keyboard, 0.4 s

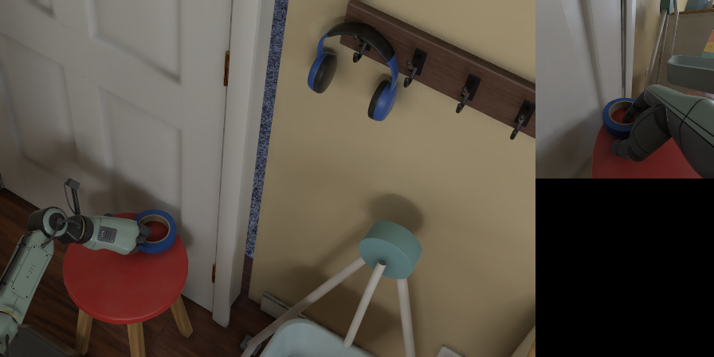R -184 1770 1099, 20 82 54, 96 -5 -28, 25, tips 19 25 149, 20 87 150, 8 52 89, -13 49 79. Camera 2243, 7 81 58, 100 -8 0

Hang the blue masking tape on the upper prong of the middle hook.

> x7 thumb 0 8 0 index 1 -8 0
